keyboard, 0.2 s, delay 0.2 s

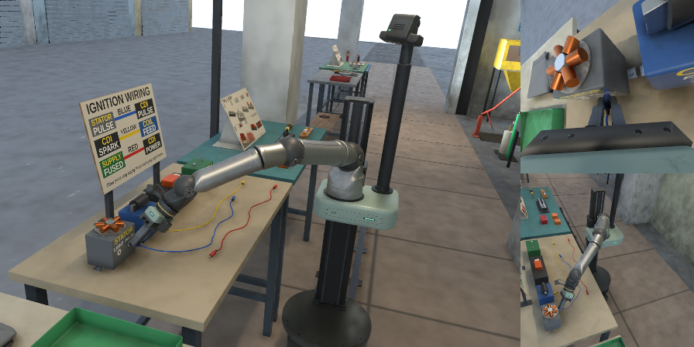R -334 692 1164, -64 73 -25, 24 50 83, 11. Camera 1585, 2 36 93, 100 -6 0

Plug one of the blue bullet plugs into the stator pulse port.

> z16
